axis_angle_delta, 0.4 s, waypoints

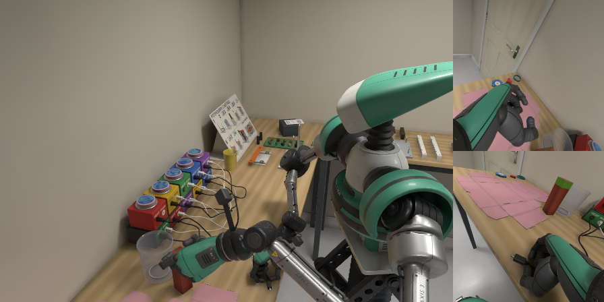R 314 3 -4, -2 32 -95, 99 11 2, 6, tips 17 31 106, 18 61 107, 6 44 74, -10 40 65, -22 39 59. L 545 235 353, 50 -73 -47, -76 -63 18, 15, tips 17 -26 106, 17 -68 107, 6 -44 74, -10 -40 66, -21 -39 60. Base. Camera 415 858 895, 1 -90 -43, -100 1 -4

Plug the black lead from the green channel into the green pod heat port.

right position: 0.0 0.1 0.0; gripper: 0.0; thumb: 0.0 0.5 0.1; index: 0.1 -0.7 0.0; middle: 0.0 0.0 0.1; ring: 0.0 0.0 0.1; little: 0.0 0.0 0.1
left position: 0.0 0.0 0.0; gripper: 1.5; thumb: 0.0 0.0 0.0; index: 0.0 0.0 0.0; middle: 0.0 0.0 -0.1; ring: 0.0 0.0 0.0; little: 0.0 0.0 0.0
base: 0.0 0.0 0.0
